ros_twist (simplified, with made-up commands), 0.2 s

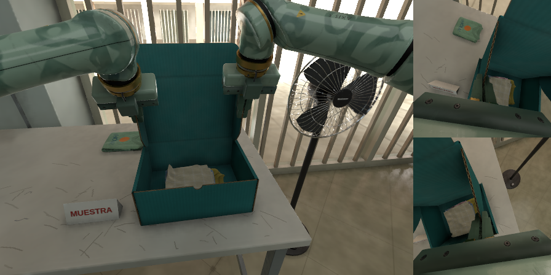R 662 -164 258, 36 -3 -93, -10 -100 0, 3. L 671 91 257, 58 3 -81, 7 -100 1, 2. Base. Head -8 30. Camera 226 -13 445, 86 -12 -50, -14 -99 0

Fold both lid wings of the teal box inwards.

right_twist: {linear: {x: -0.041, y: 0.001, z: -0.024}, angular: {x: -0.01, y: -0.24, z: 0.01}}
right_gripper: {position: 0.000}
left_twist: {linear: {x: -0.030, y: 0.001, z: -0.025}, angular: {x: 0.01, y: -0.22, z: 0.00}}
left_gripper: {position: 0.000}
cmd_vel: {linear: {x: 0.000, y: 0.000}, angular: {z: 0.00}}
head: {pan: 0.00, tilt: 0.00}
